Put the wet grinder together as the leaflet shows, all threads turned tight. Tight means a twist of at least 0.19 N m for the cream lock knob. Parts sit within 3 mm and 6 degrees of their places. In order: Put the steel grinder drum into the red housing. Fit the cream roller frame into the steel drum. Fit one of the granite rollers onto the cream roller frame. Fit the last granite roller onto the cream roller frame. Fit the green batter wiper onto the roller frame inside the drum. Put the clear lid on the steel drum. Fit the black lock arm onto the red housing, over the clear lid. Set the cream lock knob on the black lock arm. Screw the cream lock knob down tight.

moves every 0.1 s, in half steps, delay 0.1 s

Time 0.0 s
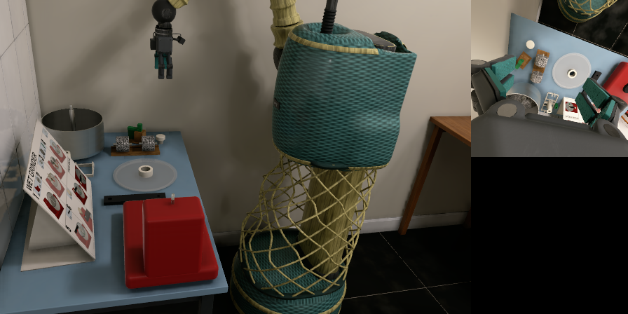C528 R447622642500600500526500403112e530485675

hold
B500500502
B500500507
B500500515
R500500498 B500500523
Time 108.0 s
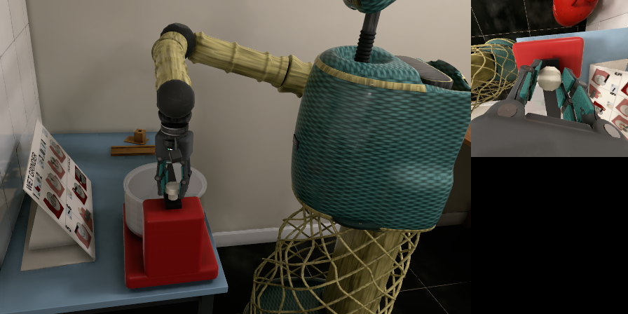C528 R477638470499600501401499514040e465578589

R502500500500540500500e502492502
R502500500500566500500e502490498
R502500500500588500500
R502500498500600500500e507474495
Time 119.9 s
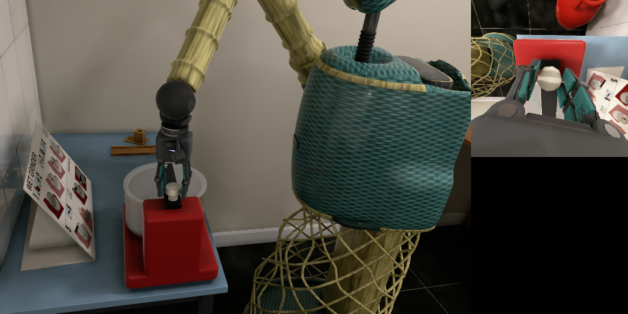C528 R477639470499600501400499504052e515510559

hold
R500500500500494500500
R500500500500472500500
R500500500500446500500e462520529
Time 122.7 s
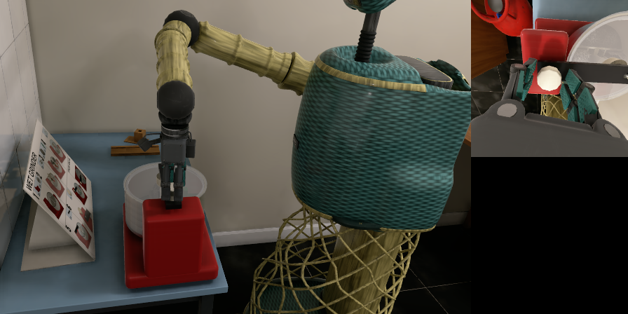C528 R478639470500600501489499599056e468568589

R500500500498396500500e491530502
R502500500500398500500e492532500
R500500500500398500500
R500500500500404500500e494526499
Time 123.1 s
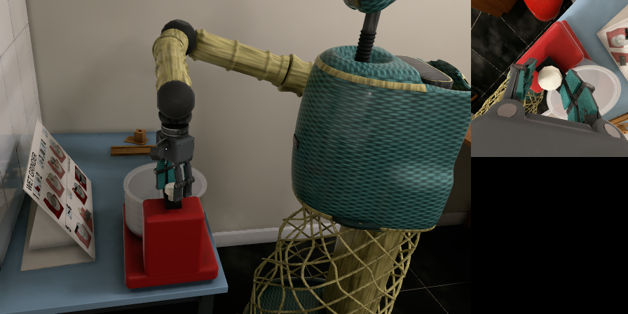C528 R478639470500600501422499563056e466576589

R500498500500420500500
R500500500500442500478
R500500500500470500500
hold
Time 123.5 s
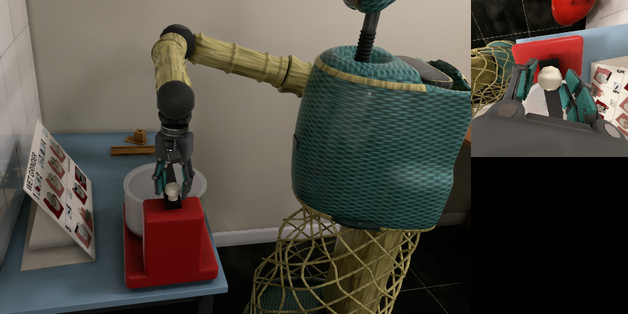C528 R477638470499600501401499515045e465579589

hold
R502500500500508500500e498508498
R502500500500530500500
R502500500500554500490
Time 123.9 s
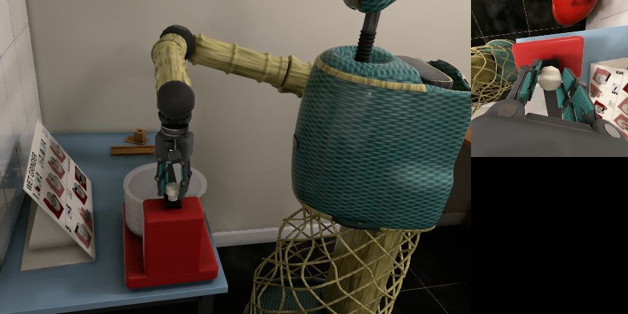C528 R477638470499600501402499519040e465580589

R502500500500580500500e504482499
R502500498500596500500
R502500500500602500500e507474497
R502500500502602500500e507476497
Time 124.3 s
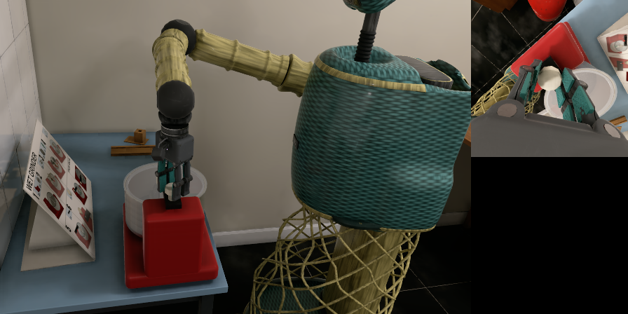C528 R478638470499600500430499572039e466576589

R500500500502602500500
R500500500502602500500e509470494
R500500500502604500500
R500500500502606500500e511466494
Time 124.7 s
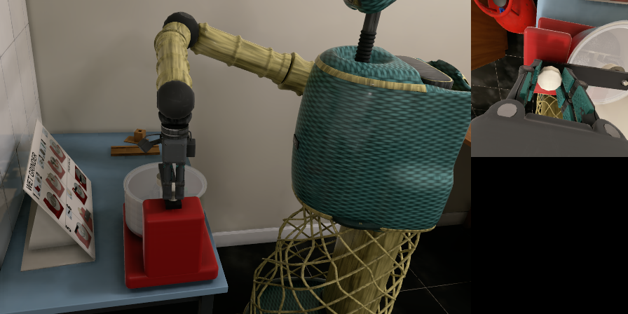C528 R478639470500600500500500600039e467570589

R500500500502606500500e511466494
R500500500502606500500e514462493
R500500500502606500500e516460491
R500500500502608500500e518458489
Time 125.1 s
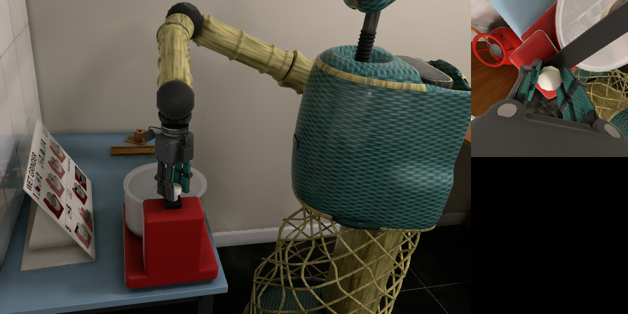C528 R478639469499600500571501570039e470562588

R500500500502608500500e519458487
R500500502502608498500
R500500502502606498500e523456486
R502500502502606498500e523458486
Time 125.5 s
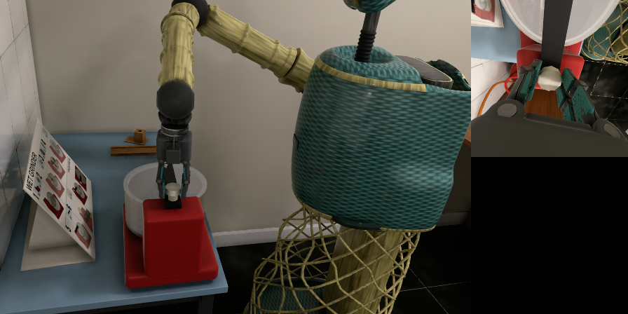C528 R477639469499600500600501497039e474553586

R502500502502608500500e526454485
R502500502502608500500
R502500502502610500500e533450480
R502500502502612500500
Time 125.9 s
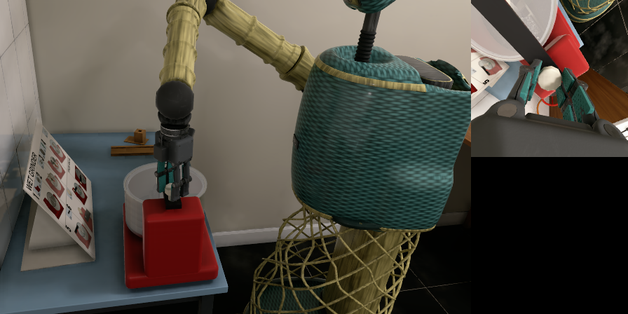C528 R477639470499600500567501426039e480543583

R502500502500612500500e540446475
R502500500502612500500
R502500500502614500500e549444467
R502500500502616500500
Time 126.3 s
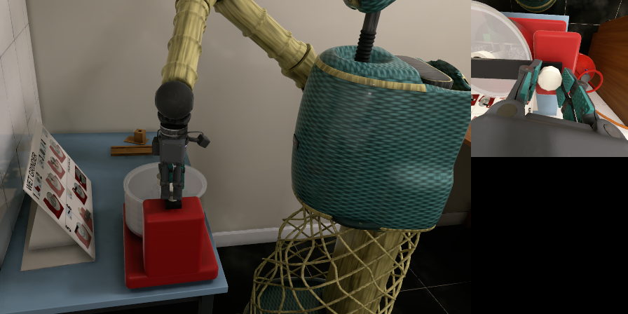C528 R477639470500600500489500401039e488531578

R502500500502616500500e559444459
R502500500502618500500e562446455
R502500500502618500500e567450450
R502500500502612500500
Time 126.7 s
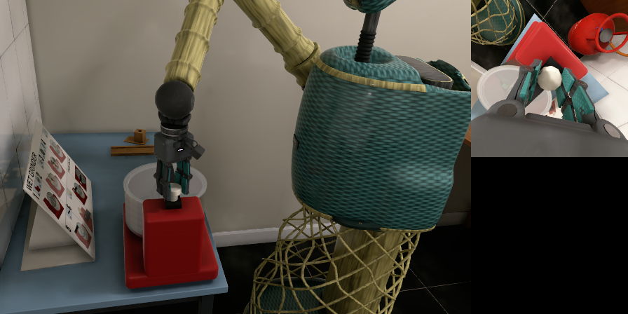C528 R477639470500600500416500445039e500519570

R502500500502590500500e556466454
R500500500502564500500
R500500500502534500500
hold
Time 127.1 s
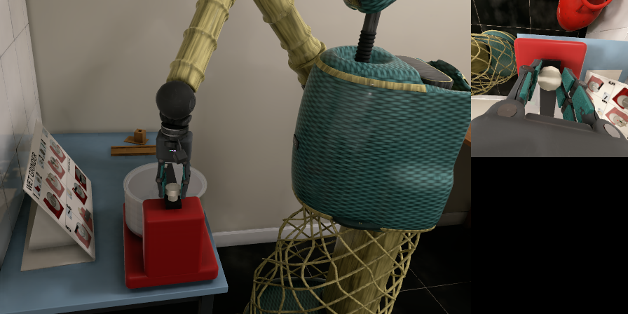C528 R477639470499600500400499502039e512511561

hold
hold
R500500500500498500517
hold
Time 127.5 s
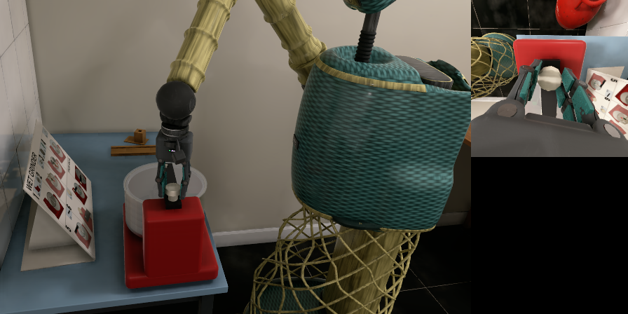C528 R477639470499600501400499504039e513511560

hold
hold
hold
R500500500500486500500
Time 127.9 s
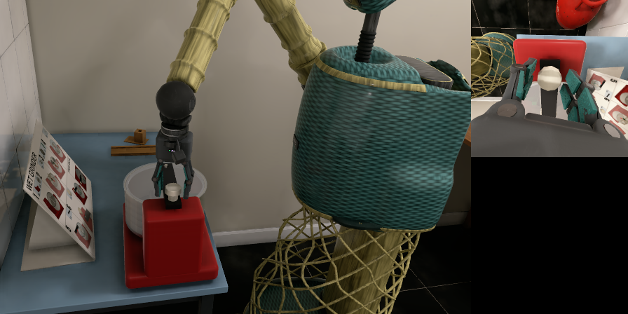C528 R477639470499600501400499503056e513511560

R500500500500462500500e471514521
R500500500500432500500
R498500500500404500500e440540545
R500500500500388498500
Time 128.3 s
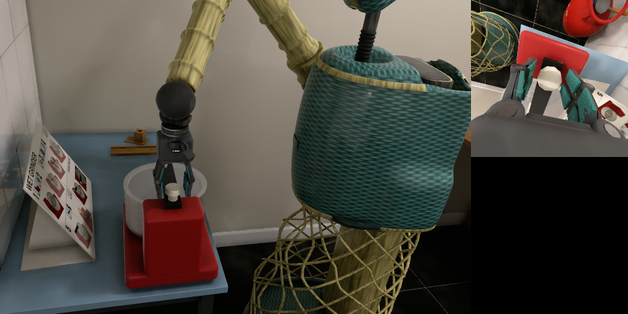C528 R477639470499600501406499466056e508514564

R500500500500384498500e433554548
R500500500500384500500e436554544
R500500500500386500500
R500500500500400500500e453550531
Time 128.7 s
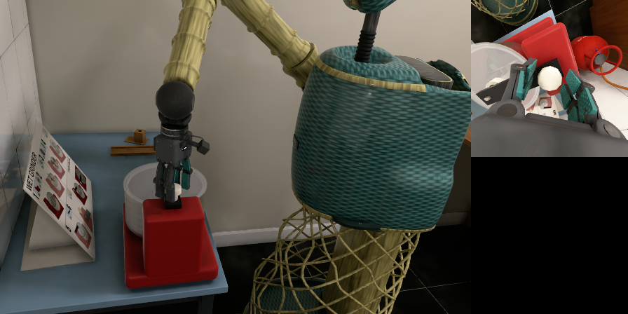C528 R477639470499600501465500406056e494525574

R500500498500422500478
R500500498500452500500
hold
R502500500
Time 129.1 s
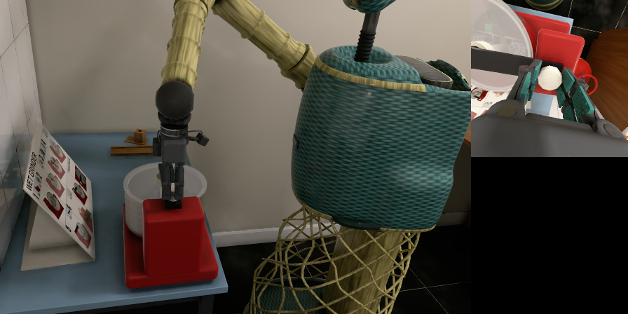C528 R477639470499600501514501401040e487533579

hold
R502500500500516500491e502498498
R502500500500538500500
R502500500500568500500
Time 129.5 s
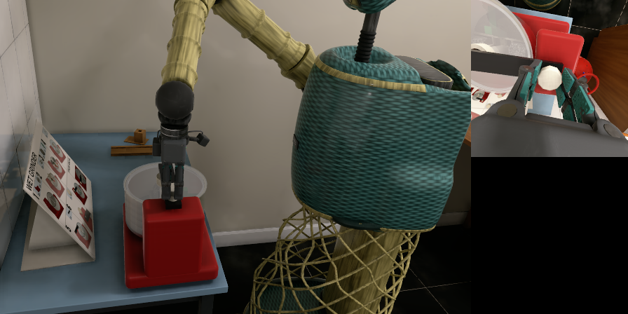C528 R477639470499600501506501400039e487533579

R502500500500596500500e542452472
R502500500500612500500e549448467
R502500500500618500500e559446459
R502500500502618500500e567446452
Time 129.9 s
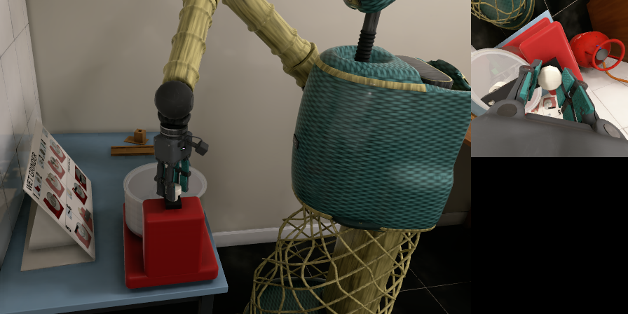C528 R477639470500600500438500421039e495524574

R502500500502616500500e570450447
R502500498502600500500e563458451
R502500498502578500500
R500500498502548500500e532484474
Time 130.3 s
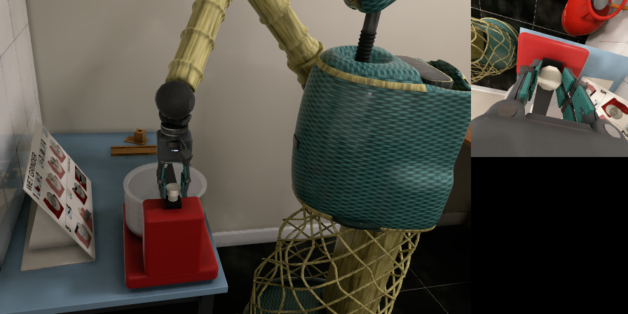C528 R477639470500600500401500488039e508514564

R500500500500522500500
hold
hold
R500500500502502500521
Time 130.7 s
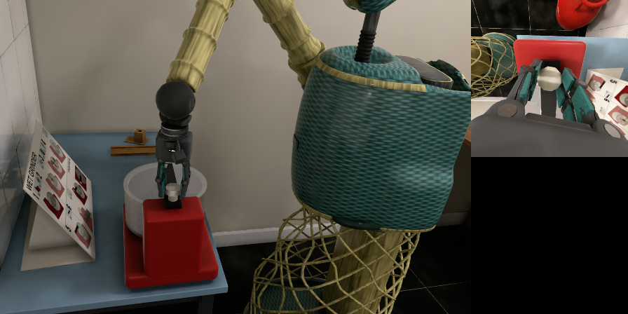C528 R477639470500600500400500503039e512512561

hold
hold
hold
R500498500500500500503
